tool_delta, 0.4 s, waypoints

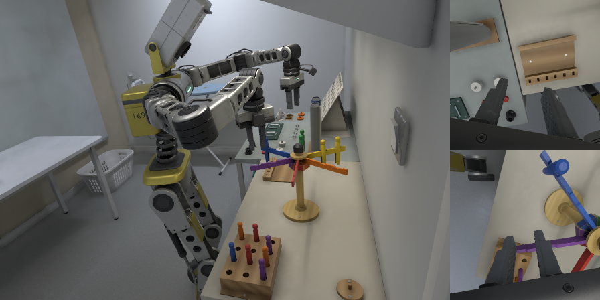R 54 365 842, 0 100 0, 97 0 24, 25. L 241 345 1169, 1 100 0, -68 0 -73, 45. Base. Camera 628, -5 40 91, 99 13 0

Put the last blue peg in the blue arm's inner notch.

R430447527501499583500 L500500500 B500500500
